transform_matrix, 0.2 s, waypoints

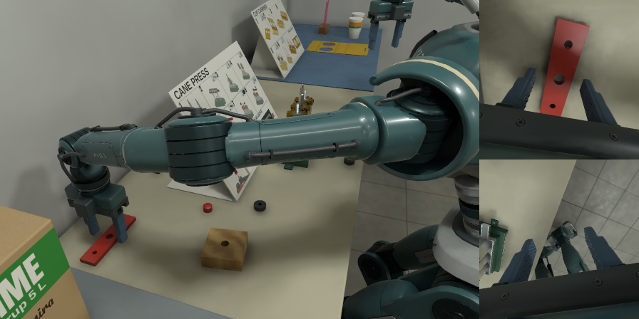R 371 -341 253, 1 0 -100, -51 -86 -1, 68. L 490 546 23, -1 -1 -100, -91 -41 1, 62. Base. Camera -116 742 570, 60 -58 -55, -71 -71 -2
right matrix: 0.862 -0.507 0.006 0.371 -0.507 -0.862 0.003 -0.341 0.004 -0.005 -1.000 0.253; gripper: 0.068
left matrix: 0.411 -0.912 -0.010 0.490 -0.912 -0.411 -0.008 0.546 0.003 0.012 -1.000 0.023; gripper: 0.062
base: 0.000 0.000 0.000

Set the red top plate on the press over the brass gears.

left matrix: 0.412 -0.911 -0.007 0.491 -0.911 -0.412 -0.006 0.547 0.003 0.009 -1.000 0.013
